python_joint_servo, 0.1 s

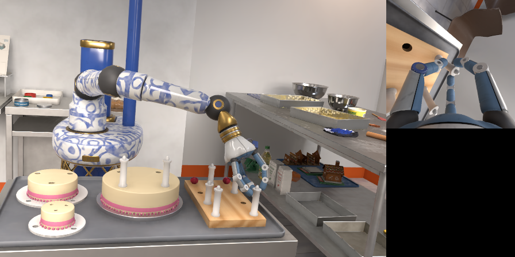R joints -14 78 74 66 82 -50 -106, 592 529 98, 44 44 -78, 84 10 53, 29, tips 0 -16 147, 13 8 147, -31 18 147. Torso joints 575. Base. Camera 1620 207 480, -97 12 -21, 11 99 9
arm.servo_j([-0.246, 1.362, 1.297, 1.146, 1.430, -0.873, -1.843])
arm.gripper.move(0.029)
arm.move_thumb(0.000, -0.016, 0.147)
arm.move_index(0.013, 0.008, 0.147)
arm.move_middle(-0.031, 0.018, 0.147)
torso.move(0.575)
base.move(0.000, 0.000, 0.000)

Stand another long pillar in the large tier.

arm.servo_j([-0.262, 1.384, 1.291, 1.102, 1.431, -0.858, -1.869])
arm.move_index(0.014, 0.008, 0.147)
